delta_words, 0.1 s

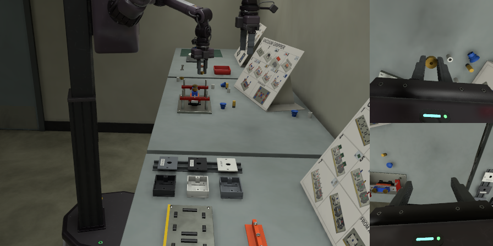R 230 233 1378, 0 100 0, 14 0 -99, 79. L 97 448 1924, 0 100 0, 92 0 39, 22. Base. Camera 1390, 1 36 93, 100 -2 0

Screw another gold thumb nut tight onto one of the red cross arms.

R down 1 tipaway 0 L left 11 up 5 near 52 ccw 17 close 22 B500500500
